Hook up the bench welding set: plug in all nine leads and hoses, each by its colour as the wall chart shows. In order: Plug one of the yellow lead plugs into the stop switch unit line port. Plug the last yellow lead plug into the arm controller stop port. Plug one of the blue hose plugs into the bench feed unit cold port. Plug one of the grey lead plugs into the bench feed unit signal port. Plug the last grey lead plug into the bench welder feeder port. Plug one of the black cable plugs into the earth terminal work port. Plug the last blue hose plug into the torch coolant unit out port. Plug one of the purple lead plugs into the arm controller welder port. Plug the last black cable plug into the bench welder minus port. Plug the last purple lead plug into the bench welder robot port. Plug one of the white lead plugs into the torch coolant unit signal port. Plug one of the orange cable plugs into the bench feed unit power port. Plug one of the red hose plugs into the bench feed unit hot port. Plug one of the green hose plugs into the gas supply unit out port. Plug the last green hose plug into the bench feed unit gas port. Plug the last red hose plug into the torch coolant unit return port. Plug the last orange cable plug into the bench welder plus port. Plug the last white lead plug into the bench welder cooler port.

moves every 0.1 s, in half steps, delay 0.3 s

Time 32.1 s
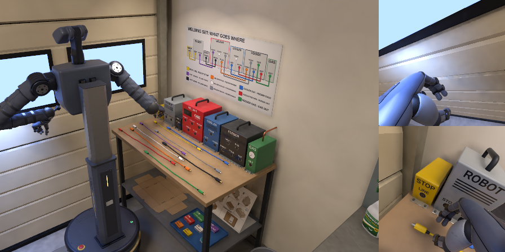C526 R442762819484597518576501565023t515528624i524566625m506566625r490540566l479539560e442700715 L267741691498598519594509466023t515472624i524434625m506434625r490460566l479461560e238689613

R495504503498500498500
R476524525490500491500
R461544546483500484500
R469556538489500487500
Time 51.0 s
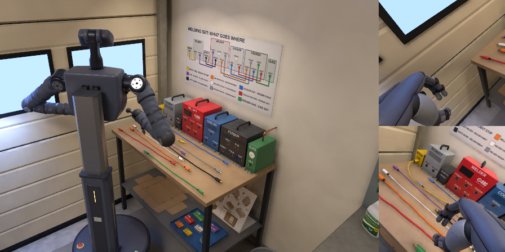C526 R435741705491598518561491579023t515528624i524566625m506566625r490540566l479539559e474703615 L336741718513598514538509408023t515472624i524434625m506434625r490460566l479461560e257689684

B500500414
B500500414
B500500414
B500500414
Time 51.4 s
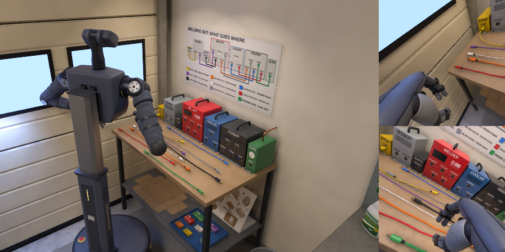C526 R451741685497598519581491558023t515528624i524566625m506566625r490540566l479539559e461703585 L360741726517598510510509401023t515472624i524434625m506434625r490460566l479461560e278689720

B500500414
B500500415
B500500417
B500500418
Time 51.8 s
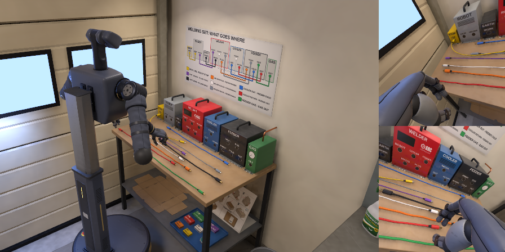C526 R460741663502598520593491535023t515528624i524566625m506566625r490540566l479539559e444703564 L384741727519598505483509402023t515472624i524434625m506434625r490460566l479461560e302689743

B500500420
B500500421
B500500423
B500500426
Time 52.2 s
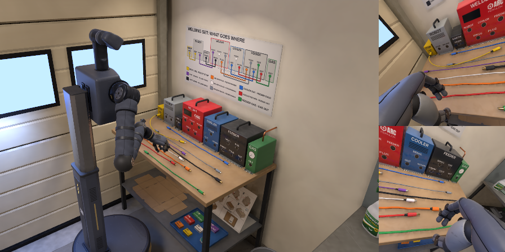C526 R464741642507598518599491510023t515528624i524566625m506566625r490540566l479539559e423703550 L405741723519598501459509409023t515472624i524434625m506434625r490460566l479461560e330689758

B500500429
B500500431
B500500434
B500500438
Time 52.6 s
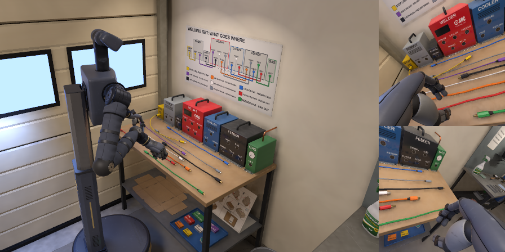C526 R462741621511598516599491487023t515528624i524566625m506566625r490540566l479539559e401703542 L423741714519598496440509421023t515472624i524434625m506434625r490460566l479461560e358689765

B500500442
B500500445
B500500448
R502500500 B500500452
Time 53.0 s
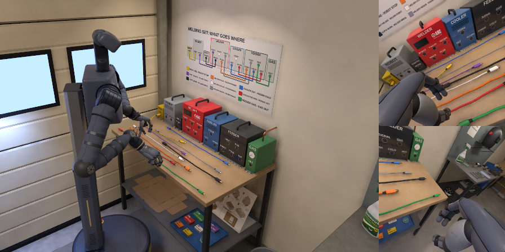C526 R457741605514598514595491469023t515528624i524566625m506566625r490540566l479539559e381703539 L437741703518598493425509434023t515472624i524434625m506434625r490460566l479461560e383689766

B500500456
B500500461
B500500465
B500500470
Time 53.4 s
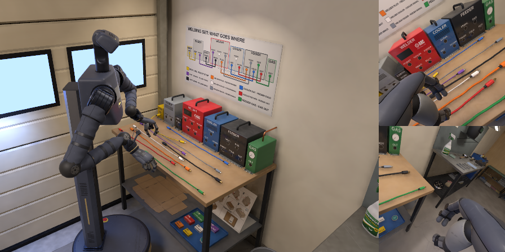C526 R451741593516598512589491455023t515528624i524566625m506566625r490540566l479539559e366703539 L446741693517598490416509446023t515472624i524434625m506434625r490460566l479461560e402689764

B500500474
R500500502 B500500479
L500500502 B500500483
B500500488
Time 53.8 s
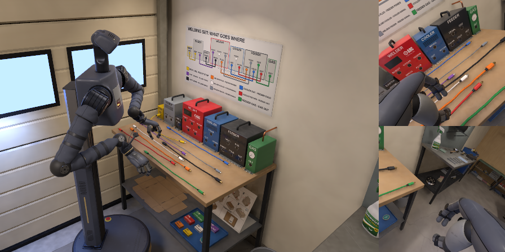C526 R446741587517598510584491447023t515528624i524566625m506566625r490540566l479539559e359703540 L450741687516598489412509453023t515472624i524434625m506434625r490460566l479461560e411689761

B500500493
hold
hold
L503502507500498500500
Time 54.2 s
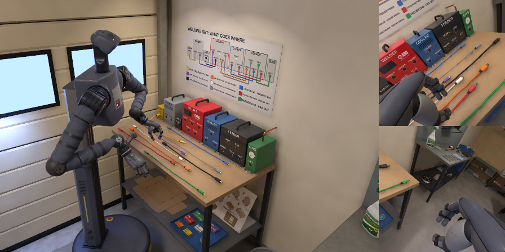C526 R444741584517598509582491443023t515528624i524566625m506566625r490540566l479539559e353704541 L452741684515598488410509458023t515472624i524434625m506434625r490460566l479461560e418689759

L516512537498490500500
L531522569498480502500
L538524585495476503500
L541524589496476501500
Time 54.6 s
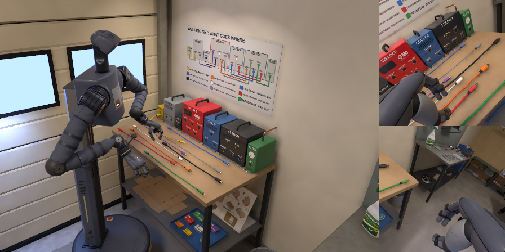C526 R444741584517598509582491443023t515528624i524566625m506566625r490540566l479539559e353704541 L453741685515598488410509456023t515472624i524434625m506434625r490460566l479461560e418688759

L539526589496476501500
L538526585496476501500
L540524585498476500500
L540524585498476500500e501462515
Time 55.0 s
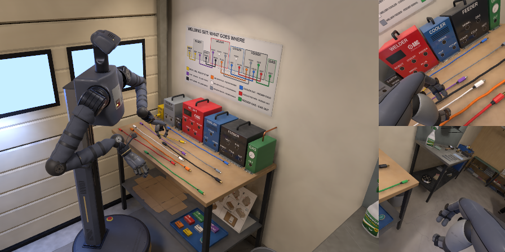C526 R444741584517598509582491443023t515528624i524566625m506566625r490540566l479539559e353704541 L462748706516598487421505439023t515472624i524434625m506434625r490460566l479461560e414673769

L540526585496476501500
L540526587496476501500
L538524587496476499500
L538524585496476499500
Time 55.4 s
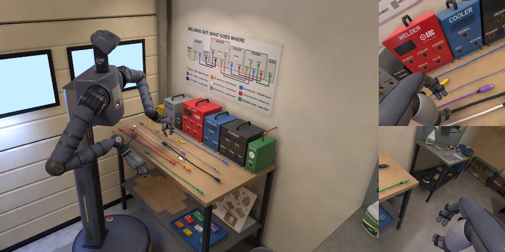C526 R444741584517598509582491443023t515528624i524566625m506566625r490540566l479539559e353704541 L471753725518598488434503425023t515472624i524434625m506434625r490460566l479461560e414665772

L538526585498476500500
L537522580498476500500
L522514548498484500500
L509504516
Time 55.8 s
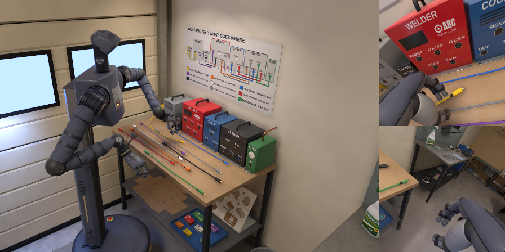C526 R444741584517598509582491443023t515528624i524566625m506566625r490540566l479539559e353704541 L480759744521597489448501414023t515472624i524434625m506434625r490460566l479461560e414663773

hold
L498498498
hold
R500500500
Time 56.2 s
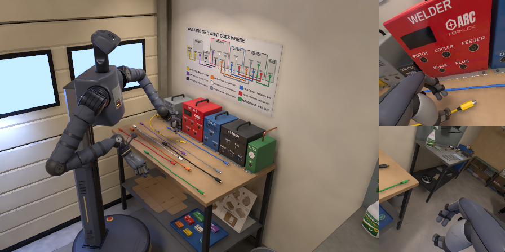C526 R444741584517598509582491443023t515528624i524566625m506566625r490540566l479539559e353704541 L483761750522597489455500411023t515472624i524434625m506434625r490460566l479461560e414663772

L517512489503504507500
L547534474509508516500
L556554470510510519500
L535564481e537556465
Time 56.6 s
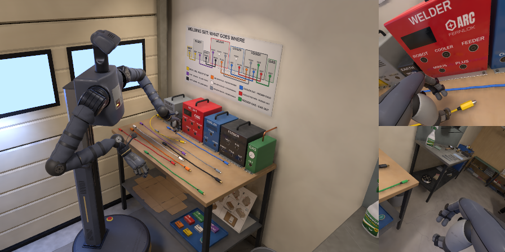C526 R444741584517598509582491443023t515528624i524566625m506566625r490540566l479539559e353704541 L484762750520598490454500411023t515472624i524434625m506434625r490460566l479461560e415665772

L510560494503502503500
L500546500
L496528501
L498510500
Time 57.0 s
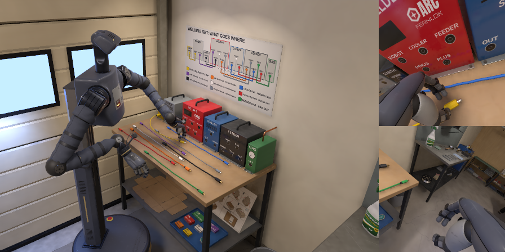C526 R444741584517598509582491443023t515528624i524566625m506566625r490540566l479539559e353704541 L492775745510599494449500414023t515472624i524434625m506434625r490460566l479461560e423678764

hold
L500502498
hold
Lt500495500i500504500m500504500
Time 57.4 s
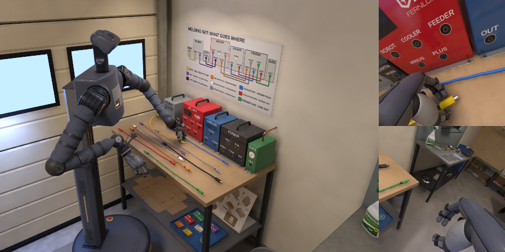C526 R444741584517598509582491443023t515528624i524566625m506566625r490540566l479539559e353704541 L492778746511599494449500414023t515472624i524434625m506434625r490460566l479461560e423680763

hold
Li500504500
Lt500496500i500504500m500504501
Li500504500
Lt501500500i500501500m500499500
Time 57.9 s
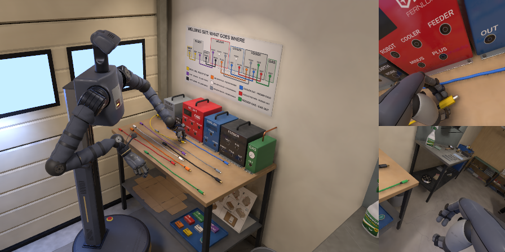C526 R444741584517598509582491443023t515528624i524566625m506566625r490540566l479539559e353704541 L492778745511599494449500414015t515468624i524437625m506438625r490460566l479461560e423680763

Lt501493498i499503499m500502499r500500499l500500499
Lt502485495i499506498m500505497r500500497l501500497
Lt502480493i499509497m500508497
Lt502482493r500500497l501499497
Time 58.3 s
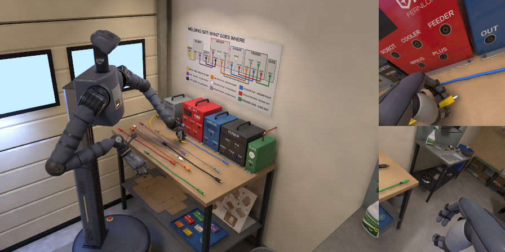C526 R444741584517598509582491443023t515528624i524566625m506566625r490540566l479539559e353704541 L492778745511599494449501414014t515468625i524439626m506439625r490460566l479461560e423680763

Lt502482494i498510497m499509497r500500497
Lr500500497l500500498
Li498510496r500500497l500500498
hold
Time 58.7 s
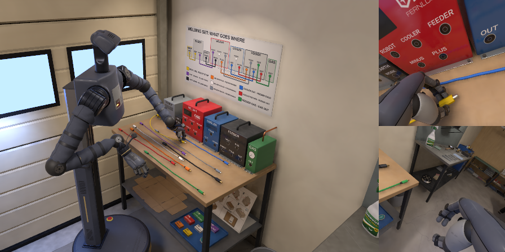C526 R444741584517598509582491443023t515528624i524566625m506566625r490540566l479539559e353704541 L492778745511599494449500414011t515465624i524440625m507439625r490460562l479460556e423680763

Lr500499497l500499498
L500490502
L500472502
L496450507498494502500r499499499l500499498
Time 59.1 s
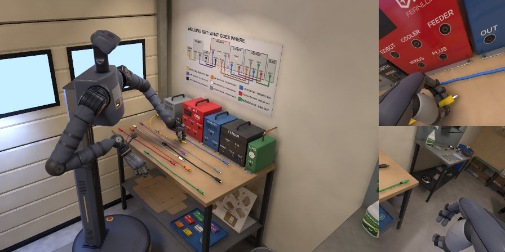C526 R444741584517598509582491443023t515528624i524566625m506566625r490540566l479539559e353704541 L492778745511599494449500414011t515466624i524440625m506440625r491460559l479460554e423680763

L489436514495484503500
L482436523493476505500
L479446530489470504500t501481493r500499499
L476458532487466503500
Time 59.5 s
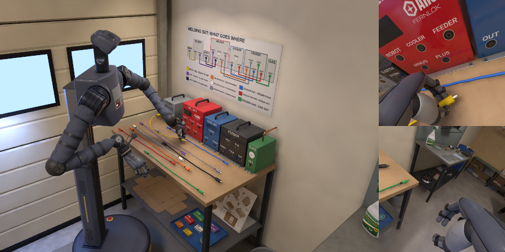C526 R444741584517598509582491443023t515528624i524566625m506566625r490540566l479539559e353704541 L491771746510599493452499412011t515466624i524440625m506440625r490459557l478459552e421674767

L474464533489464504500
L474468531489466504500
L472470533487466503500
L471472536487466501500
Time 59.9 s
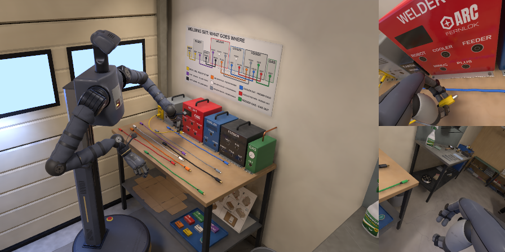C526 R444741584517598509582491443023t515528624i524566625m506566625r490540566l479539559e353704541 L486760752510599488475490404010t515465624i524440625m506440625r490458556l478458551e417665771

L466474541487466501500
L461476546487466501500
L455480553488466499500
L447484562488466497500
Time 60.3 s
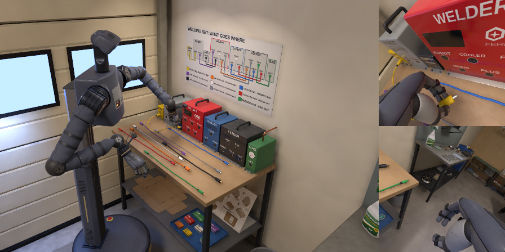C526 R444741584517598509582491443023t515528624i524566625m506566625r490540566l479539559e353704541 L480753760513597481501481402010t515465624i524440625m506440625r490458556l478458551e413656774

L439488570488468497500
L433492577488470497500
L432498581490472498500
L430504580492476498500
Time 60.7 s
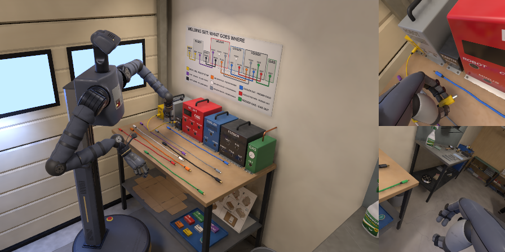C526 R444741584517598509582491443023t515528624i524566625m506566625r490540566l479539559e353704541 L469749772520595477526472407010t515465624i524440625m506440625r490458556l478458551e407642776

L430510580495478497500
L434516581495480497500
L436520582495480497500
L444532582495482497500
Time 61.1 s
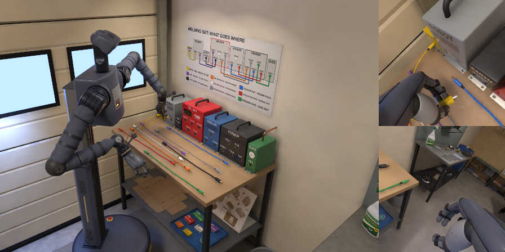C526 R444741584517598509582491443023t515528624i524566625m506566625r490540566l479539559e353704541 L457749788526593475541465416010t514465624i524440625m506440625r490458556l478458551e404633776

L457548580495482497500t502482493i499509497m500509495r500499499
L475562574496484499500
L494570562498488500500
L503556540498494500500
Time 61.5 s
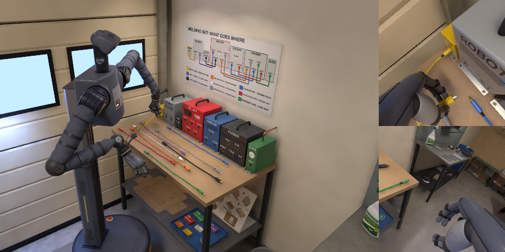C526 R444741584517598509582491443023t515528624i524566625m506566625r490540566l479539559e353704541 L442755808533591475553460426010t515465624i524440625m506440625r490458556l478458551e405636777

L503526515
L500506502
hold
L501498496
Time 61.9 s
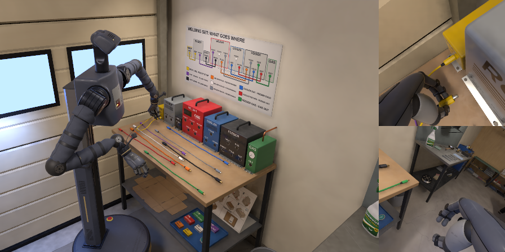C526 R444741584517598509582491443023t515528624i524566625m506566625r490540566l479539559e353704541 L441767819536590475558457431010t515466624i524440625m507440624r490457556l478458551e407649776

hold
hold
L518502519
L536502533500500502500
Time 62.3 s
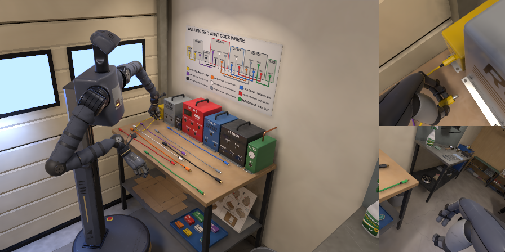C526 R444741584517598509582491443023t515528624i524566625m506566625r490540566l479539559e353704541 L441768820536590476558458431010t515466624i524440625m507440624r490457556l478458551e407650776

L536502531498500502500
L526500522
L515500514
L508500508
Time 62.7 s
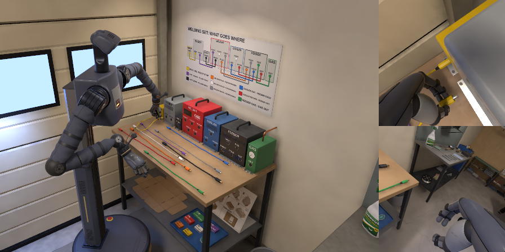C526 R444741584517598509582491443023t515528624i524566625m506566625r490540566l479539559e353704541 L446768824535590475559458431010t515466624i524440625m507440624r490457556l478458551e410657775

L507498506
L509498506
L511500507t503482493
L510500509
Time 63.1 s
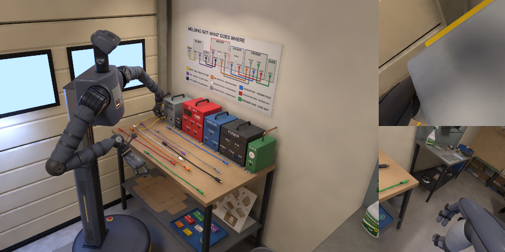C526 R444741584517598509582491443023t515528624i524566625m506566625r490540566l479539559e353704541 L449768827535590474559458431010t515466624i524440625m507440624r490457556l478458551e411660774

hold
hold
hold
L511498505t505478492i498510497m499511495
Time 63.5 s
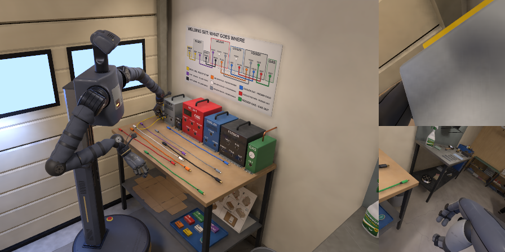C526 R444741584517598509582491443023t515528624i524566625m506566625r490540566l479539559e353704541 L450768828535590474559458431010t514466624i524441625m507440624r490457556l478458551e412662773

L517496506t506473489i497512496m499514494
L519496508t506472488i497513495
L520498511
L522498511i498514494m498514493
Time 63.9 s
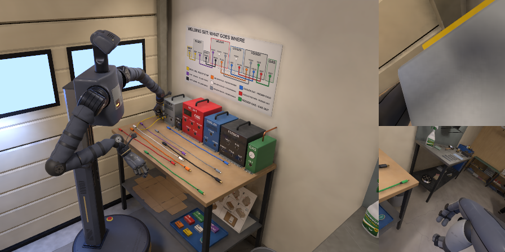C526 R443741584517598509582491443023t515528624i524566625m506566625r490540566l479539559e353704541 L451768828535590474559458431010t514465624i524441625m507440624r490457556l478458551e413663773

L520498511
L519498508t510472488
hold
L513498505
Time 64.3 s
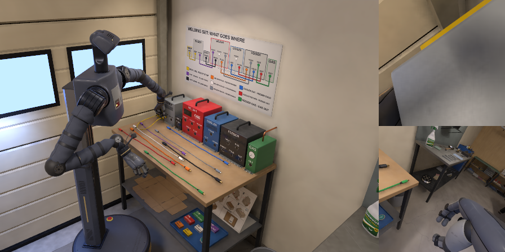C526 R443741584517598510582491443023t515528624i524566625m506566625r490540566l479539559e353704541 L452768829534590474559458431010t512465623i523440625m507440624r490457556l478458551e414665772

hold
L511498505t510474489i499514495
L502500500t510476490i499513495m500512494
L491502496t510478492i499512496m500512495
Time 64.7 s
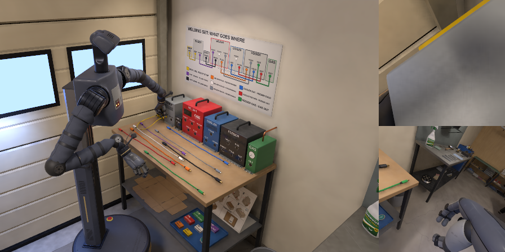C526 R443741584517598509582491443023t515528624i524566625m506566625r490540566l479539559e353704541 L452768829534590474559458431010t512465623i522440625m505440624r490457556l478458551e414665772

L491502496t509479492i498511496m500511495
L493502496t507479492
Lt506480493i498510497
Lm499510496
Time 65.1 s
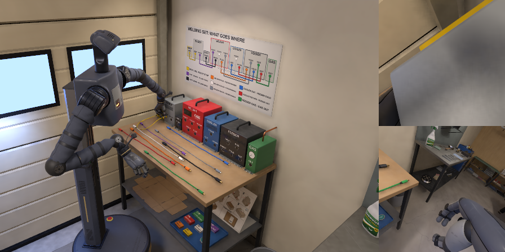C526 R444741584517598509582491443023t515528624i524566625m506566625r490540566l479539559e353704541 L452768829535590475558458431010t515465624i524440625m506440624r490457556l478458551e413663773

Lt504485495i499507498m499507497
Lt501495498i500502499m500502499
Lt499500500i500499500m500499500
L498500500t500501500i500497500m500498500
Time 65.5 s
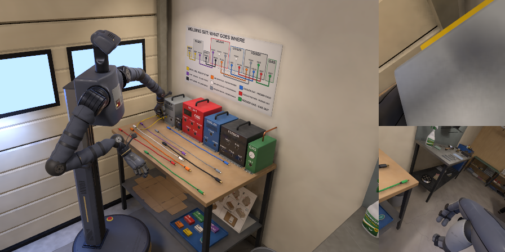C526 R444741584517598509582491443023t515528624i524566625m506566625r490540566l479539559e353704541 L451768829536590475558458431011t516466624i523440625m507441624r490457556l478458551e412662773

Lt500502500i500496500m500497500
Lt500503500m500496500
Lt499502499m500498500
L502500500m500499500
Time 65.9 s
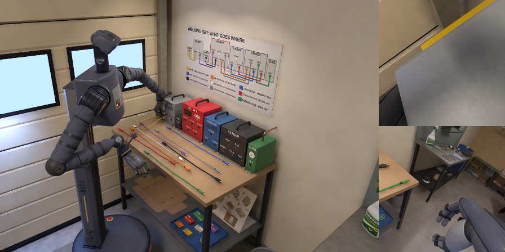C526 R444741584517598509582491443023t515528624i524566625m506566625r490540566l479539559e353704541 L451768829535590475559458431014t516468624i523439625m507439625r490457556l478458551e412662773

Lt499501500i500499500m500499500r500502504l500501504
Lr500501503l500501503
L500498500t500501501i500499500r500502506l501502505
L494488501r500501504l500500503
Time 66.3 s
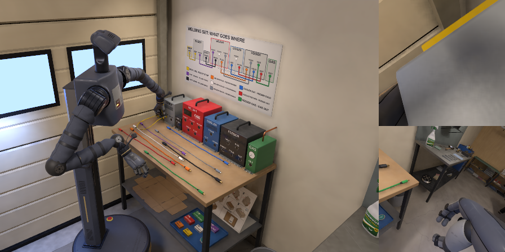C526 R444741584517598509582491443023t515528624i524566625m506566625r490540566l479539559e353704541 L451768829535590475559458431020t516471624i523436625m507436625r490457556l478459551e412663773

L485478501m499499501l500500503
L471472493r500500502l500500503
L457470482r500500502l500500502
L442474466r500500502
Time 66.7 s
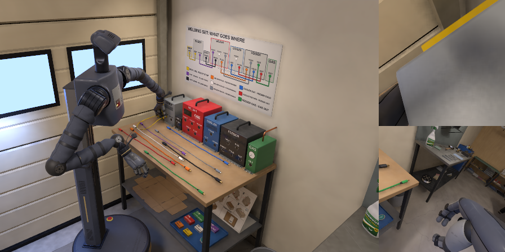C526 R444741584517598509582491443023t515528624i524566625m506566625r490540566l479539559e353704541 L450767829535590475559458431022t515472625i523435625m507435625r490460562l478460556e411659774

L438482457r500500502l501500501
L460490470r500500502
hold
Ll500501500
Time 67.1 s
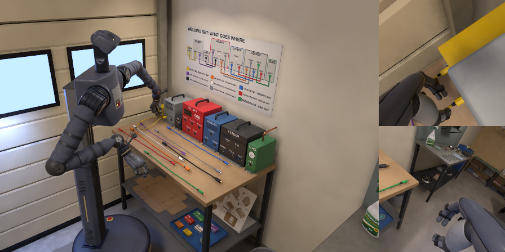C526 R444741584517598509582491443023t515528624i524566625m506566625r490540566l479539559e353704541 L440761824535590475559458431023t515472625i523435625m506434626r490460564l478460559e406644777

L500502502
hold
hold
L500498498
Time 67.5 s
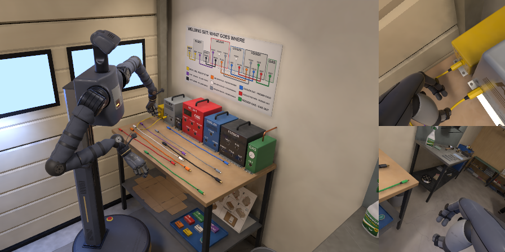C526 R444741584517598509582491443023t515528624i524566625m506566625r490540566l479539559e353704541 L436760821535590475559458431023t515472625i523435625m506434626r490460566l479460559e406642777

hold
L503496480502508502500
L507488442505522505500
L511480414509532504500e486450499
